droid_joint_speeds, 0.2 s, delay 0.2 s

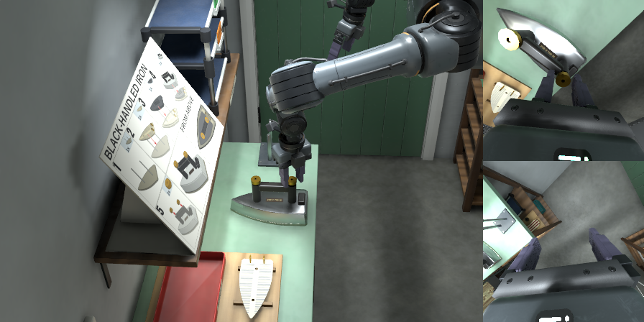R joints -1 100 -48 142 -31 -37 -33, 245 -370 1021, 27 0 -96, -47 -87 -13, 94. L joints 86 23 -129 104 -52 -13 -72, 382 133 931, 0 0 -100, -87 -49 0, 36. Torso joints 672. Base. Camera 325 1468 2178, 11 -74 -66, -99 -9 -6

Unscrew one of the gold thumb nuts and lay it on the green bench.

[0.00, 0.00, 0.00, 0.00, 0.00, 0.00, 0.00, 0.00, 0.02, -0.01, -0.02, 0.00, 0.03, 0.02, -2.24, 0.62, 0.000, 0.000, 0.000, 0.00]
